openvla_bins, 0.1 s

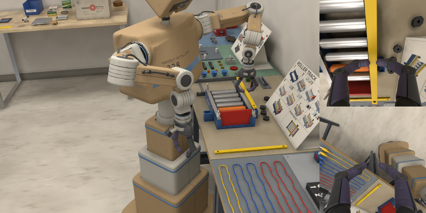R 92 173 1306, 5 86 50, -65 -35 68, 27, tips 0 -22 146, 0 21 147. L 460 -75 1840, 5 85 52, 100 -8 3, 12, tips 0 15 130, 0 -13 130. Base. Camera 995, -5 -86 -50

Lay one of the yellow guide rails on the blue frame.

128 128 128 128 128 128 55 128 128 128 128 128 128 129 128 129 128 128 128 0 128 128 128 128 128 128 128 128 128
